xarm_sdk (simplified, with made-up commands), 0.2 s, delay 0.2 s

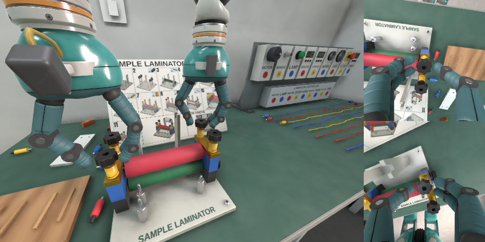R 463 -46 143, 0 1 -100, 3 -100 -1, 35, tips 0 -27 145, 12 25 146, -12 25 147. L 344 115 143, -1 -1 -100, -39 92 -1, 35, tips 0 26 145, 12 -25 147, -12 -26 147. Base. Head 0 26. Camera 200 0 266, 90 0 -44, 0 -100 0
right.set_servo_cartesian([462.9, -46.1, 143.0, -179.3, -0.2, 1.8])
right.set_gripper_position(237)
right.move_thumb(0.0, -27.2, 145.5)
right.move_index(11.5, 25.3, 146.1)
right.move_middle(-11.5, 24.7, 146.6)
left.set_servo_cartesian([344.3, 114.6, 143.3, -179.5, -0.7, -156.7])
left.set_gripper_position(235)
left.move_thumb(0.0, 26.3, 145.4)
left.move_index(11.5, -25.4, 146.9)
left.move_middle(-11.5, -25.7, 147.2)
base.move(0.0, 0.0, 0.0)
head.move(0.0, 25.8)

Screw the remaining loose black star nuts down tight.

right.set_servo_cartesian([462.3, -46.7, 143.1, -179.2, 0.2, 47.2])
right.set_gripper_position(236)
right.move_thumb(0.0, -27.1, 145.4)
right.move_index(11.5, 26.3, 146.1)
right.move_middle(-11.5, 25.1, 146.6)
left.set_servo_cartesian([343.5, 114.4, 143.6, -179.5, -0.7, -109.1])
left.move_thumb(0.0, 26.1, 145.4)
left.move_index(11.5, -26.3, 146.8)
left.move_middle(-11.5, -26.6, 147.1)
base.move(0.1, 0.0, 0.0)
head.move(-0.1, 25.8)
